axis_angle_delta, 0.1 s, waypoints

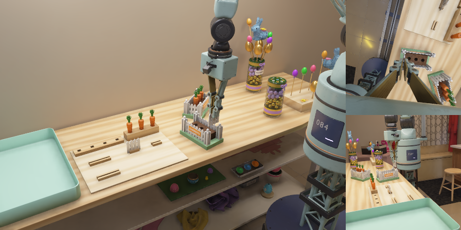R 471 -280 921, 2 -1 -100, 16 -99 1, 3. Base. Camera 1193 645 1543, -43 -76 -48, -87 50 0

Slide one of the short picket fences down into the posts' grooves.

position: -0.2 0.1 -0.9; rotation: 0.51 0.86 0.03 1.0; gripper: 0.0
base: 0.0 0.0 0.0
